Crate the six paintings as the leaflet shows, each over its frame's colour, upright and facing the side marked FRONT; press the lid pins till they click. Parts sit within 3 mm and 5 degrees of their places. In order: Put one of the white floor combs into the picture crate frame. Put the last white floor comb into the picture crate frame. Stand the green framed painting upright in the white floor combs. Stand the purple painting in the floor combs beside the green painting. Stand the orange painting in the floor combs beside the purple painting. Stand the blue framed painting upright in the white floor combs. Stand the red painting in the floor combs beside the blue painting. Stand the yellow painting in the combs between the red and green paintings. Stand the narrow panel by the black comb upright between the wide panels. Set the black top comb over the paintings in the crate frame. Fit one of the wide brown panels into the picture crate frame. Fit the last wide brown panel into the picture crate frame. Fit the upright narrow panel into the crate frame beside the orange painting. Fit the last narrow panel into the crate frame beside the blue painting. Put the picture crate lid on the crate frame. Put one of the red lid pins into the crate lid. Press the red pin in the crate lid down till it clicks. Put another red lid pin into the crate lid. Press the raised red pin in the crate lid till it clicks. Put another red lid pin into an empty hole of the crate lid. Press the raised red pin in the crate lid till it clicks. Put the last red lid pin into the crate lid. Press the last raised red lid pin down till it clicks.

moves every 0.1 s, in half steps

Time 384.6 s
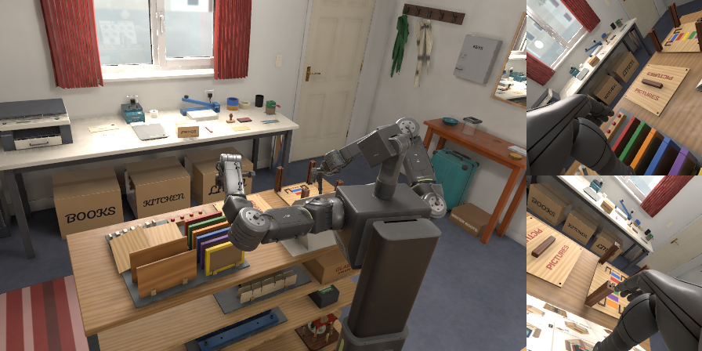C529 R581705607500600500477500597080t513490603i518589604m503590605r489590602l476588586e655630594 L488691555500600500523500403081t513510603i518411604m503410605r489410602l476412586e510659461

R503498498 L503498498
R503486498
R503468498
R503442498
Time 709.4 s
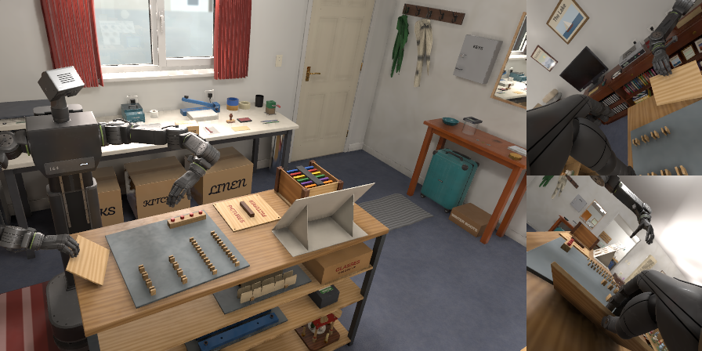C529 R352746524547587513584451523003t513532604i517548605m503547605r490546603l477545592e242718535 L444698549487598484560521577081t513510603i518411604m503410605r489410602l476412586e426673633

R564448518487502546500i500497499r500497499
R570456519487502546500
R574462521486502545500
R575472523488502544500
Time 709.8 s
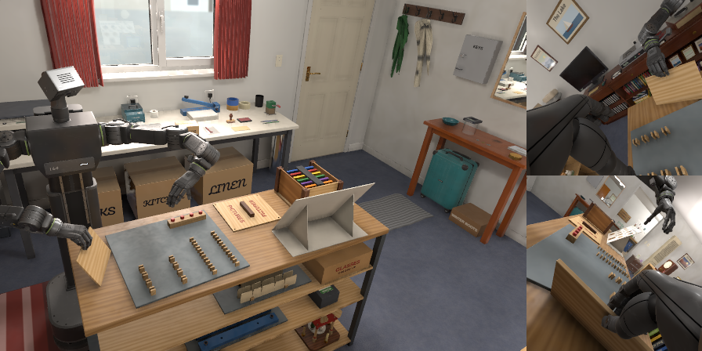C529 R362739527524597507593475525002t513532604i517548605m503547605r490545602l477545592e257706528 L444698549487598484560521577081t513510603i518411604m503410605r489410602l476412586e426673633

R573480524489500541500
R565486522490500535500e610446500
R551492519493500529500
R532496513495500518500
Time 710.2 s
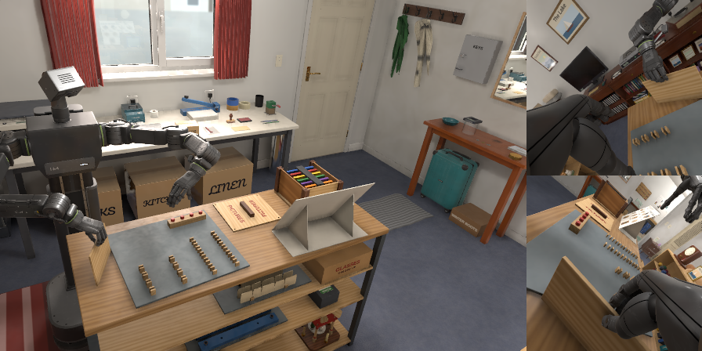C529 R373736530503600502596496526002t513533604i517548605m503546605r490544602l477545592e275697527 L445698549487598484560521577081t513510603i518411604m503410605r489410602l476412586e426673633

Rt499506498i500496499
L494500502
hold
hold
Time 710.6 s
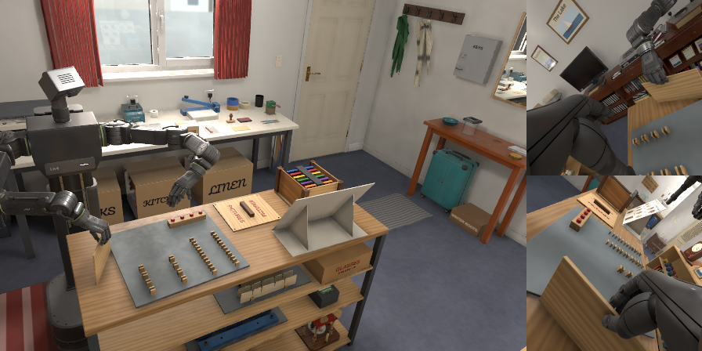C529 R375736530499600500597500526002t513533604i517548605m503546605r490544602l477545592e279696527 L444698549487598484560521577081t513510603i518411604m503410605r489410602l476412586e426673633

hold
R499488503
R498472504
R497446502
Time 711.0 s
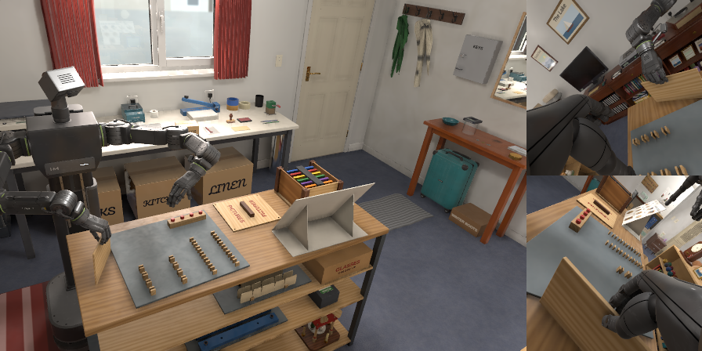C529 R375734530500600501597500526002t513533604i517548605m503546605r490544602l477545592e279695527 L445698549487598484560521577081t513510603i518411604m503410605r489410602l476412586e426673633

R497424502
R497402502
R497388502e511436498
R497376502
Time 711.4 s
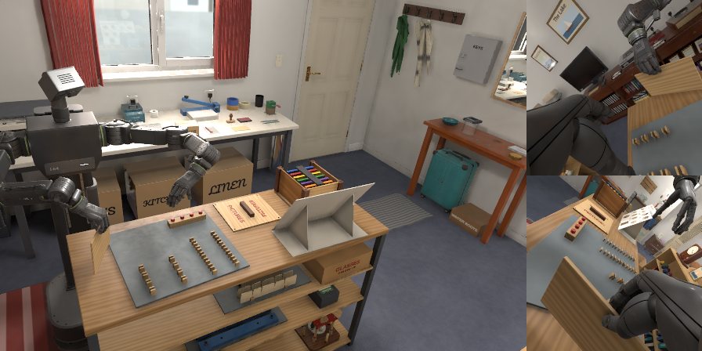C529 R375721530500600501597500526002t513533604i517548605m503546605r490544602l477545592e279689526 L444698549487598484560521577081t513510603i518411604m503410605r489410602l476412586e426673633

R497370502
R497370502e517418508
R497376502e515404512
R496392501e507404514
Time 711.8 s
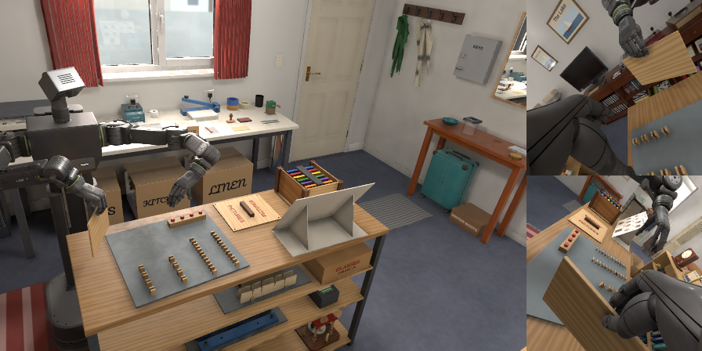C529 R375700530500600501597500526002t513533604i517548605m503546605r490544602l477545592e281676527 L444698549487598484560521577081t513510603i518411604m503410605r489410602l476412586e426673633

R497412502e510424515
R497442502
hold
R496490501
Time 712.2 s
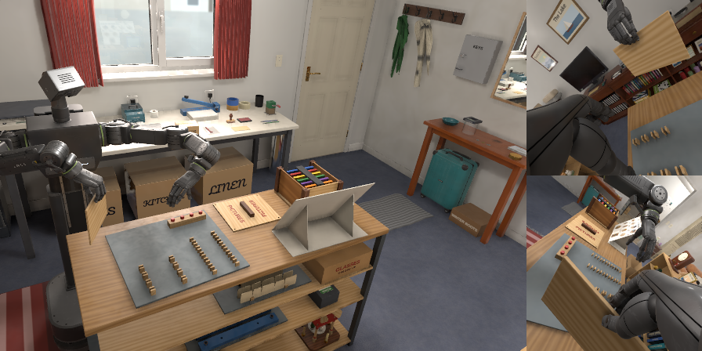C529 R375689531499600500596500526002t513533604i517548605m503546605r490544602l477545592e282667529 L444698549487598483560521577081t513510603i518411604m503410605r489410602l476412586e426673633

Rt498506498
hold
hold
hold
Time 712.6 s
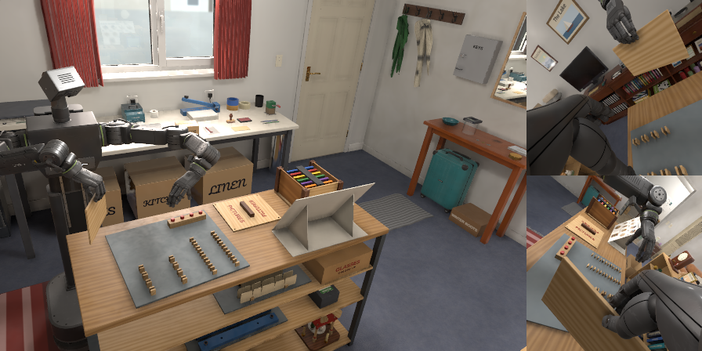C529 R375688530500600501597500526002t513532604i517548605m503546605r490544602l477545592e282667529 L444698549487598484560521577081t513510603i518411604m503410605r489410602l476412586e426673633

hold
hold
R494502502
hold
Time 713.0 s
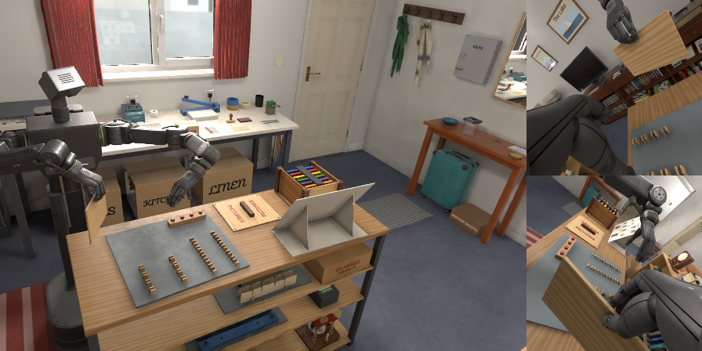C529 R375689530500600501597500526002t513532604i517548605m503546605r490544602l477545592e282667529 L444698549487598483560521577081t513510603i518411604m503410605r489410602l476412586e426673633

hold
hold
hold
R497496502 L497496502
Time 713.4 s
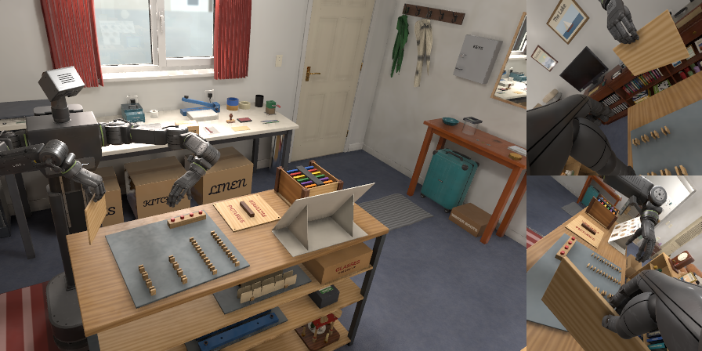C529 R375689531500600501597500526002t513532604i517548605m503546605r490544602l477545592e282667529 L444698549487598483560521577081t513510603i518411604m503410605r489410602l476412586e426673633

R496484501e507480503 L497486502e497484492
R496472501e507468503 L497474502e497470492
R496470501e506464501 L494470502e497466492
R497478502 L494478502
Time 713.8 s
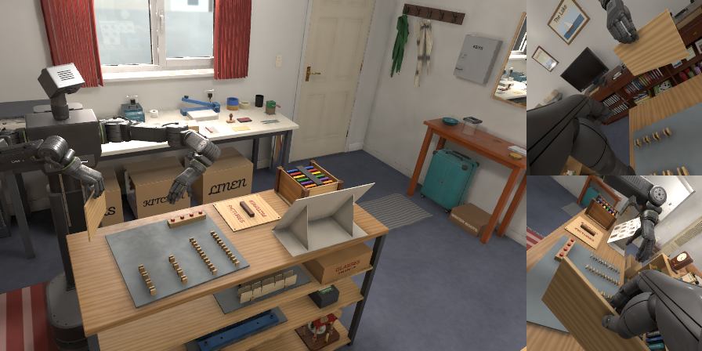C529 R375685530500600500597500526002t513532604i517548605m503546605r490544602l477545592e282663529 L444694549487598483560521577081t513510603i518411604m503410605r489410602l476412586e426670633

R497490502
hold
hold
hold
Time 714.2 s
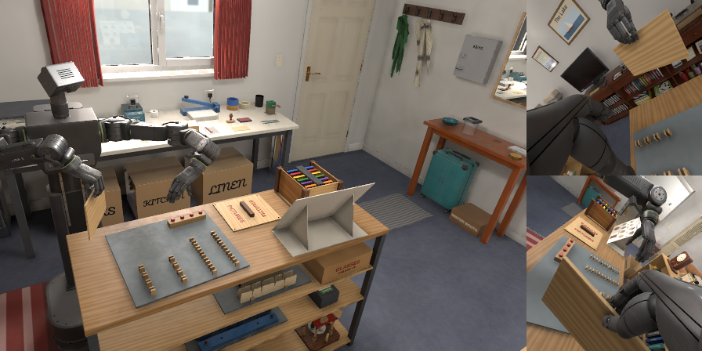C529 R375684530500600501597500526002t513532604i517548605m503546605r490544602l477545592e282662529 L445693549487598484560521577081t513510603i518411604m503410605r489410602l476412586e426669633

hold
hold
B500502500
B500505500
B500508500
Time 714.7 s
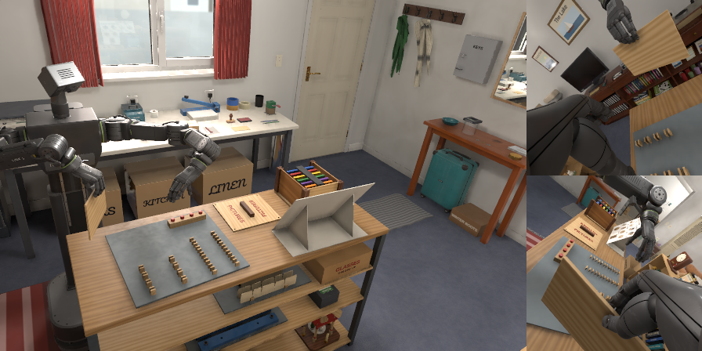C529 R375684531500600501597500526002t513532604i517548605m503546605r490544602l477545592e283662529 L445693549487598484560521577081t513510603i518411604m503410605r489410602l476412586e427669634

B500512500
B499516500
B499520500
B499523500
